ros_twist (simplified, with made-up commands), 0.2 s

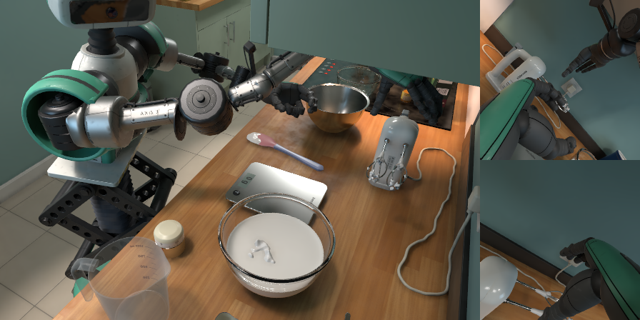R 748 -144 249, 19 -12 -98, 86 -46 22, 96, tips 15 -13 123, 21 104 125, 4 106 125, -13 107 122, -27 101 104. L 529 -76 214, 22 -98 0, -98 -22 0, 52, tips 15 -13 124, 24 -80 126, 7 -80 126, -10 -40 66, -21 -39 60. Base. Camera 464 -840 632, -7 79 -61, 100 9 0

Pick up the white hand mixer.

right_twist: {linear: {x: 0.000, y: 0.000, z: 0.000}, angular: {x: 0.00, y: 0.00, z: 0.00}}
right_gripper: {position: 0.096}
right_thumb: {thumb_x: 0.000, thumb_y: 0.000, thumb_z: 0.000}
right_index: {index_x: 0.000, index_y: 0.000, index_z: 0.000}
right_middle: {middle_x: 0.000, middle_y: 0.000, middle_z: 0.000}
right_ring: {ring_x: 0.000, ring_y: 0.000, ring_z: 0.000}
right_little: {little_x: 0.000, little_y: 0.000, little_z: 0.000}
left_twist: {linear: {x: 0.000, y: 0.000, z: 0.000}, angular: {x: 0.00, y: 0.00, z: 0.00}}
left_gripper: {position: 0.052}
left_thumb: {thumb_x: 0.000, thumb_y: 0.000, thumb_z: 0.000}
left_index: {index_x: 0.000, index_y: 0.000, index_z: 0.000}
left_middle: {middle_x: 0.000, middle_y: 0.000, middle_z: 0.000}
left_ring: {ring_x: 0.000, ring_y: 0.000, ring_z: 0.000}
left_little: {little_x: 0.000, little_y: 0.000, little_z: 0.000}
cmd_vel: {linear: {x: 0.050, y: -0.041}, angular: {z: 0.39}}
